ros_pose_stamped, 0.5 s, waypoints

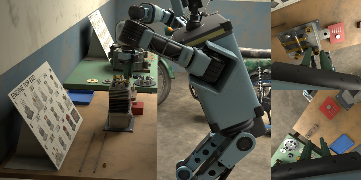R 390 -329 316, 0 0 -100, 60 80 0, 25. L 408 -41 245, 0 0 -100, -49 -87 0, 25. Base. Camera 292 1693 760, 4 -95 -32, -100 -6 3
right_pose: {position: {x: 0.3902, y: -0.3290, z: 0.3164}, orientation: {x: 0.315, y: 0.949, z: -0.001, w: 0.002}}
right_gripper: {position: 0.0253}
left_pose: {position: {x: 0.4084, y: -0.0411, z: 0.2454}, orientation: {x: 0.967, y: -0.255, z: -0.001, w: 0.001}}
left_gripper: {position: 0.0251}
base: {forward: 0.0000, left: 0.0000, turn_left: 0.000}

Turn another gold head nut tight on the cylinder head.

right_pose: {position: {x: 0.3900, y: -0.3291, z: 0.3162}, orientation: {x: 0.315, y: 0.949, z: -0.001, w: 0.002}}
left_pose: {position: {x: 0.4079, y: -0.0412, z: 0.2458}, orientation: {x: 0.950, y: 0.313, z: 0.000, w: 0.002}}
